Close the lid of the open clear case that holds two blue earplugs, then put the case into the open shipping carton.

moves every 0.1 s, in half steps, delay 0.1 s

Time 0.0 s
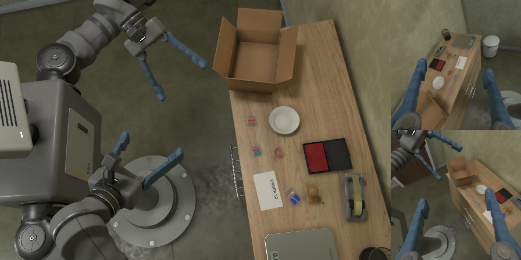C570 R449686305533557575593491466124e450707201 L464699348556556439417540461124e426724446

hold
L506510494499498502500
L516524485497494503500
L532548469494488504500
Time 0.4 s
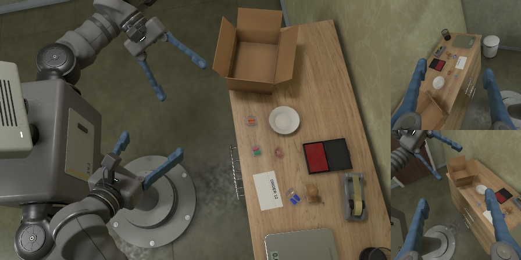C570 R449686305533557575593491466124e450707201 L465700348556556439417540461124e427724445

L550570454491480507500
L565588443490476509500
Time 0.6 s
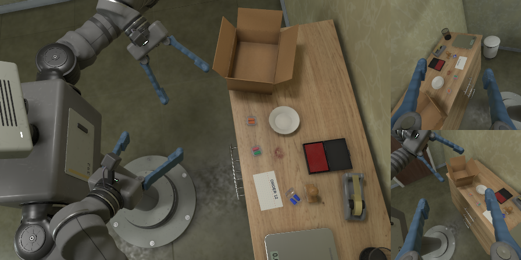C570 R449686305533557575593490466124e450707201 L468704345557556440418538457124e428727443

L574600437490474509500
L579604435488474509500e535568445
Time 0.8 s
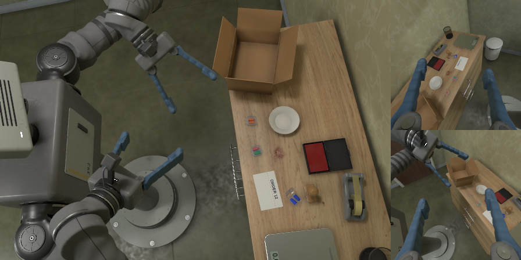C570 R449686305533557575593490466124e450707201 L473711341560556442420534451124e431731440

L583606436488474509500e531574439
L584608437488476509500
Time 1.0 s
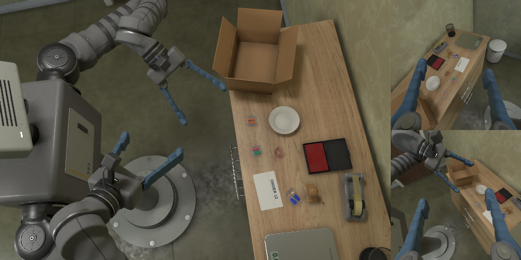C570 R449686305533557575593490466124e450707201 L479719336562556445423531444124e434737435

L586608438489476507489e520562445
L587608440489480507500e513556452
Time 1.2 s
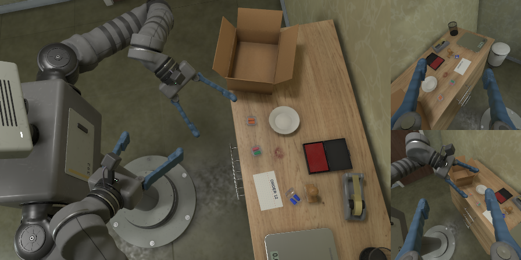C570 R449686305533558575593490466124e450707201 L486728330564556447426527438124e435742430

L589606443489482507476e509550457
L591608443487486506500e508534465
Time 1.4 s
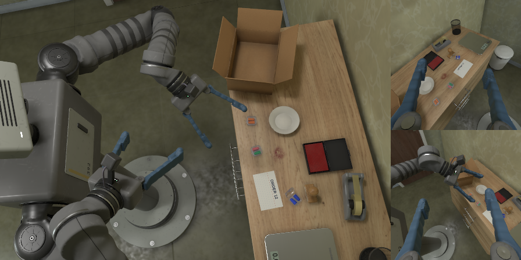C570 R449686305533558575593490466124e450707201 L491734327566556449428524434124e436744428

L591608443488488504469e509518474
L589608443486494503500e509518474
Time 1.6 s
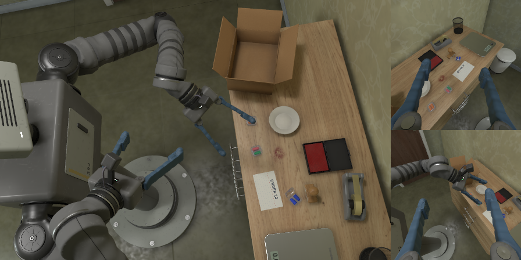C570 R449686305533558575593490466124e450707201 L499742322567555450431521431101e437748425

L588608445486498503487e505538463
L586608444484502503500e498558453
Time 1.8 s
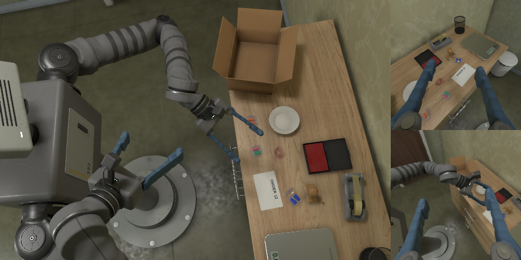C570 R449686305533558575593490466124e450707201 L508753316567554449432517428083e438750422

L585610441482504502494
L585610441481508500500
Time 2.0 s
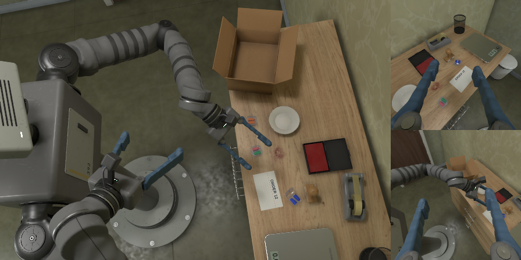C570 R449686305533558575593490466124e450707201 L514762312566553447432513428072e438755417

L583612441481514500500
L579610441479518499500
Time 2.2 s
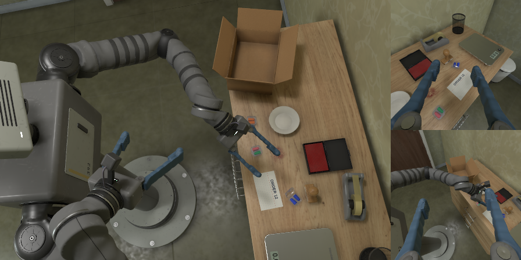C570 R449686305533557575593490466124e450707201 L519768308565551444431510429070e438758415

L574608442479520499500
L563594448480520497500
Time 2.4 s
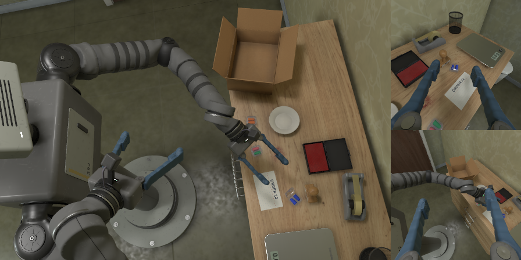C570 R449686305533558575593490465124e450707201 L526777303562549438427506432070e437762409

L550574461484516498500
L534548476488510498500
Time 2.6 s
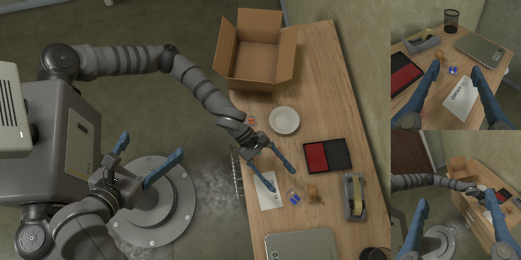C570 R449686305533558575593490465124e450707201 L531785298558545432423502436070e438765404

L521524488
hold
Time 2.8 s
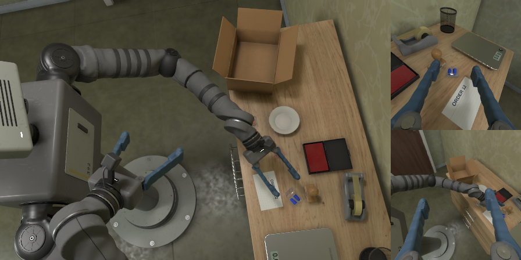C570 R449686305533558575593490466124e450707201 L534790295555542428420500439070e439765401

hold
hold
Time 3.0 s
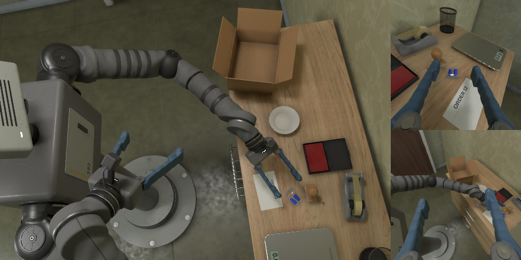C570 R449686305533557575593490466124e450707201 L535791295555541427420500440070e439765400

hold
L504514495500496500492
L506528489500490500488
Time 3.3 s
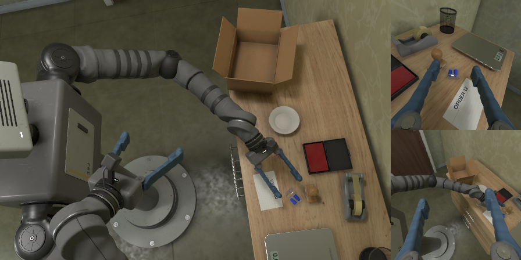C570 R449686305533557575593491466124e450707201 L535792295555541427420500440070e439765400

L508540484500488500500
L511542483500488500500
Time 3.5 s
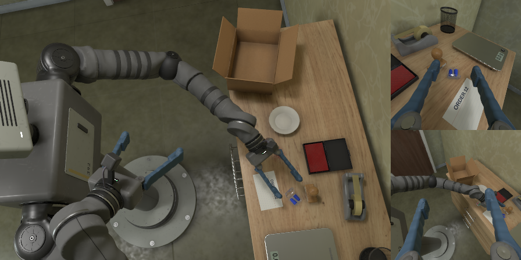C570 R449686305533557575593491466124e450707201 L536794294557541429422500438065e438768398

L512538483
L511534487
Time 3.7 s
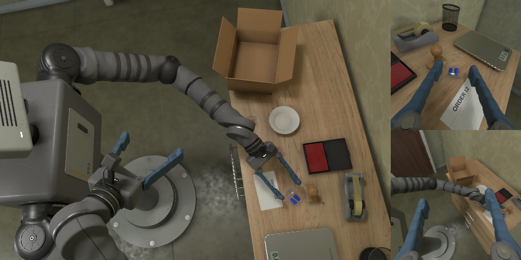C570 R449686305533557575593491466124e450707201 L537797292559541430424500435058e437770395

L507522492
L503514497
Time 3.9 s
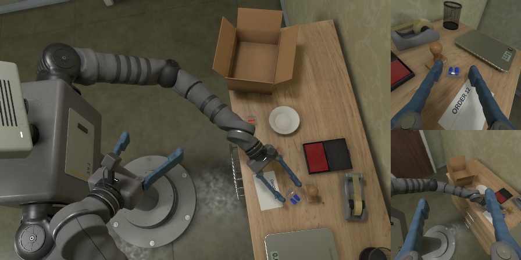C570 R449686305533557575593491466124e450707201 L537799291560541431424500435058e437770394

hold
L500502500500498500473
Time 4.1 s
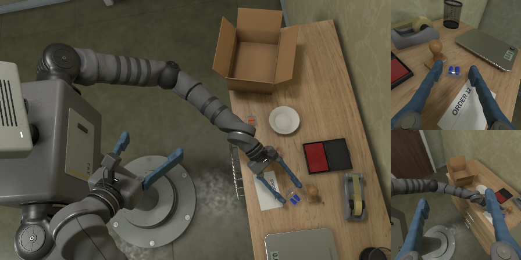C570 R449686305533557575593490466124e450707201 L538801291560541431424500434058e437770393

hold
hold
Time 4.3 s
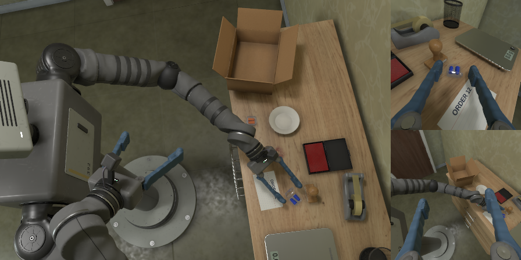C570 R449686305533557575593491466124e450707201 L538801291560541431425500434058e437770392

L500500500500500500500
hold
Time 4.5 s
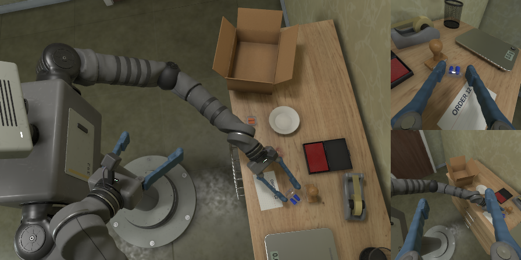C570 R449686305533557575593491466124e450707201 L538801291560541431425500434035e437771392

hold
hold
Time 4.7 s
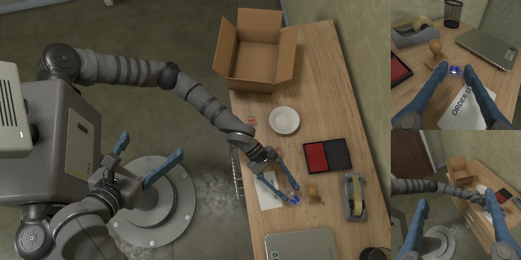C570 R449686305533557575593491466124e450707201 L538801291560541431425500434035e437771392

hold
L499498504511498510500
L497494509522496521500
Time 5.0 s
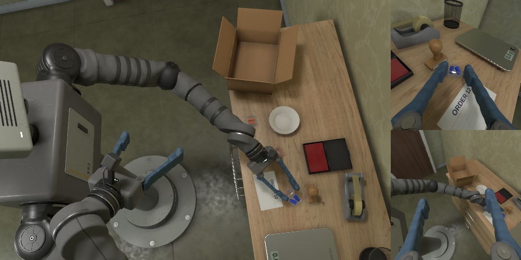C570 R449686305533557575593491466124e450707201 L538801291560542432425500434035e437770392

L497494514532494529500
L496494518537492533500
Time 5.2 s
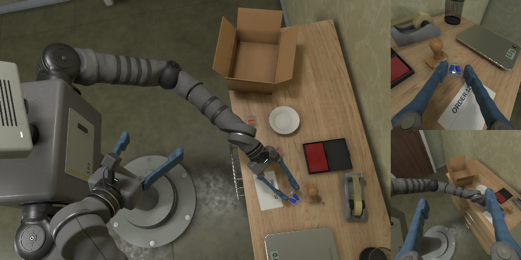C570 R449686305533557575593491466124e450707201 L537801292558551436426500433035e440767392

L495498519538490535500
L495500519538490537500
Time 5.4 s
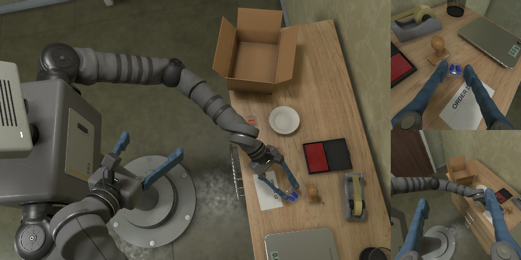C570 R449686305533557575593491466124e450707201 L537800293554562443428500431035e444761391

L495502519538492537500
L495504519538492537500
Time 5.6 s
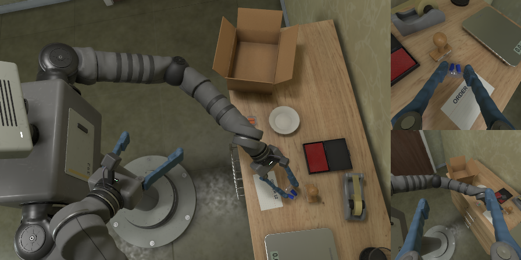C570 R449686305533557575593491466124e450707201 L537801295550570449429500430035e447758390

L495504519536492536500
L494504521535492538500
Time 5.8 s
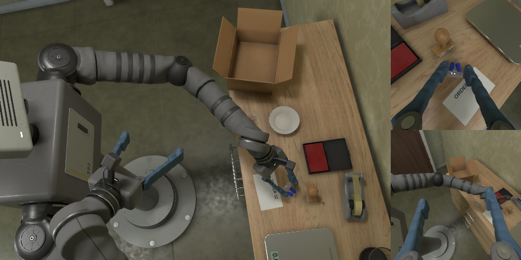C570 R449686305533558575593490466124e450707201 L536801296542582460431500428035e452749384

L496506522535492538500
L495506519533492537515
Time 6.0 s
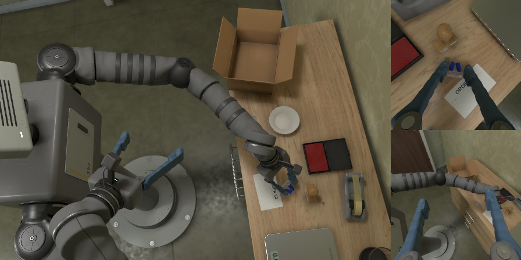C570 R449686305533558575593490466124e450707201 L536802298533589469432500426035e455742378

L495504513525494526500
hold
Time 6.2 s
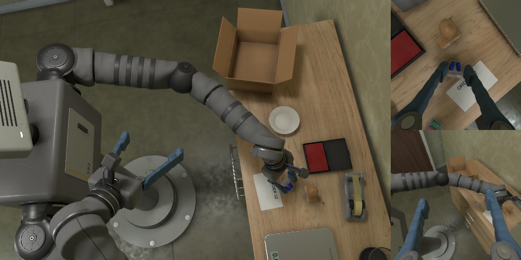C570 R449686305533558575593490466124e450707201 L536802299527593475434499425035e456739374

hold
hold
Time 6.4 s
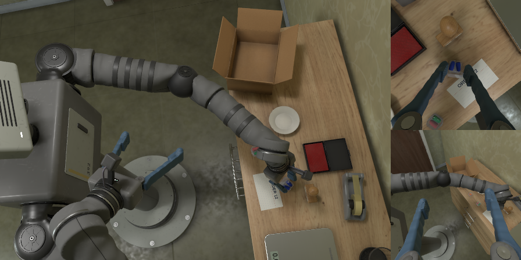C570 R449686305533557575593490466124e450707201 L536802300524595479434500425037e457736369

hold
L500496500
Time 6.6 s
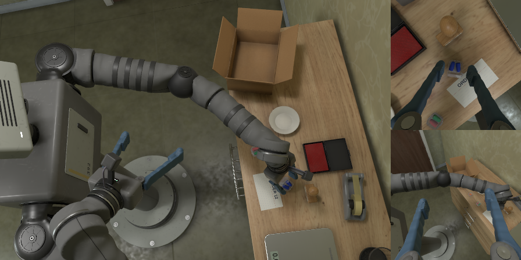C570 R449686305533557575593491466124e450707201 L536802300524595480434500425050e457736368

L499480502497500497500
L499464502491500490460
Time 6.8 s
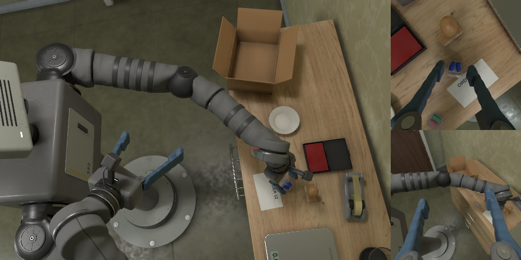C570 R449686305533557575593491466124e450707201 L535802300524595479434500425050e457736368

L495460507485500482460
L490466509479500475460
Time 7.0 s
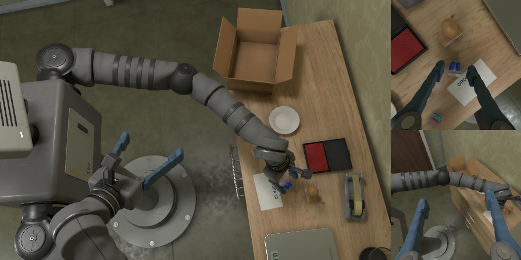C570 R449686305533557575593491466124e450707201 L536799300526594477434500425050e457735371

L488484510477500475500
L488498509477500475460
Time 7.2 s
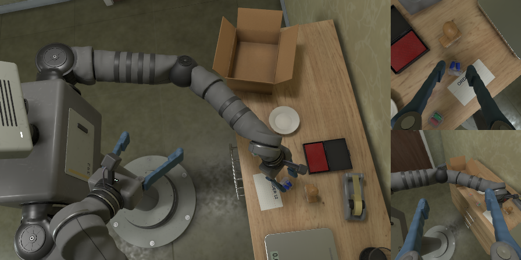C570 R449686305533557575593491466124e450707201 L535796301533590473435501424037e457737378

L495512502483500483476
L501520496
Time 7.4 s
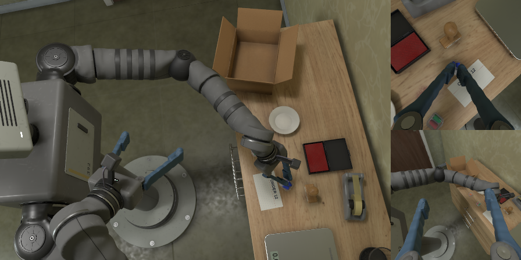C570 R449686305533557575593491466124e450707201 L534797302540585466435501424000e454744388

L510522489
L518526485
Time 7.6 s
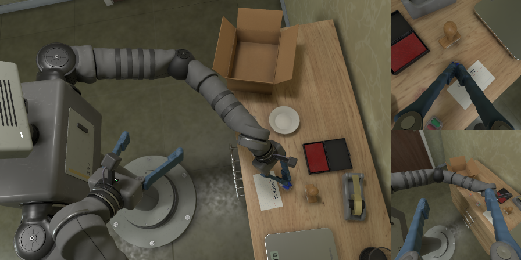C570 R449686305533557575593491466124e450707201 L534798301541584465435500424000e453745388

L521526482
L522526480
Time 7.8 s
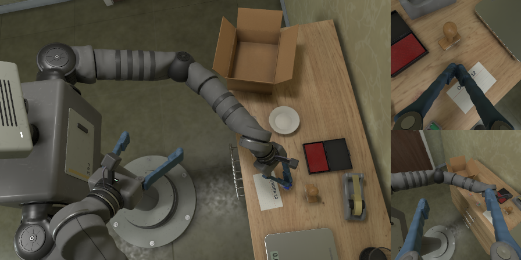C570 R449686305533557575593490466124e450707201 L536800300541584464435500424000e453746386

L521524482
L516524485
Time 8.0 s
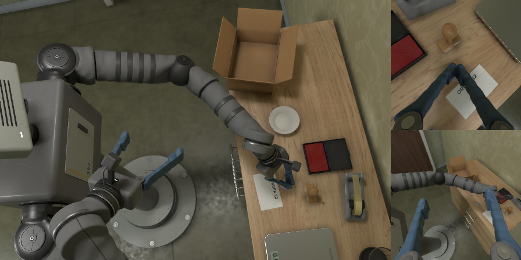C570 R449686305533557575593490466124e450707201 L537802299541584464435500424000e454746383

L512524491
L506522494
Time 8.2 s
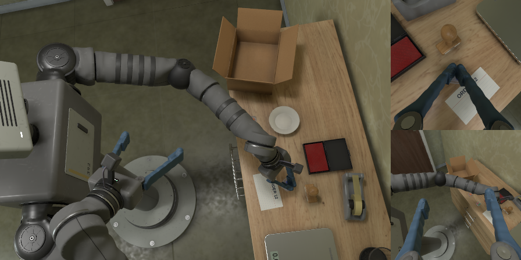C570 R449686305533557575593490466124e450707201 L539804297541584464435500424000e454747380

L503516499
hold
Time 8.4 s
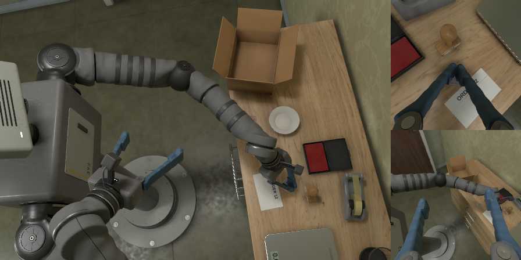C570 R449686305533557575593490466124e450707201 L539805297541584464435500424000e453747379

hold
hold
L499496502501500503533
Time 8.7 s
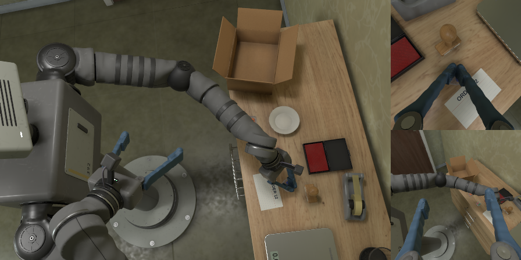C570 R449686305533557575593490466124e450707201 L539805297541584464435500424000e453747379

L497482503506500506540
L494476506512500513540
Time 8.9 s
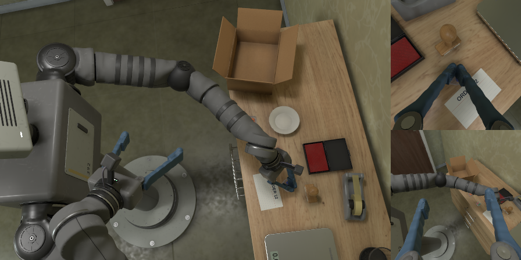C570 R449686305533557575593490466124e450707201 L539805297541584464434500424000e453747379

L491472507517500519540
L491482507515500518540
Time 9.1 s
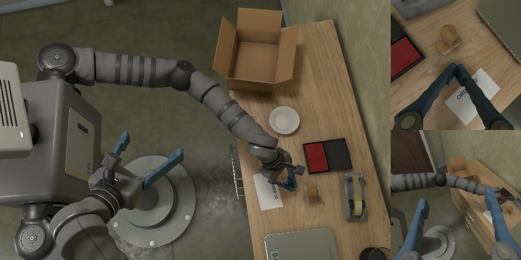C570 R449686305533557575593491466124e450707201 L539803297538587467435500424002e455743377

L494490504509500512540
L497496503504500506526
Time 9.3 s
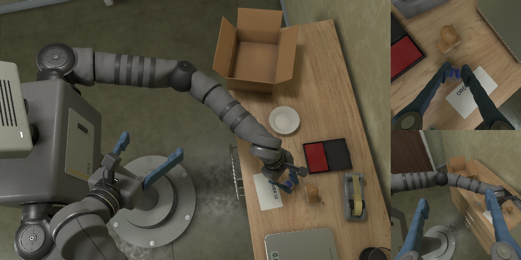C570 R449686305533557575593491466124e450707201 L538801298533590471435500424040e456740374

hold
hold
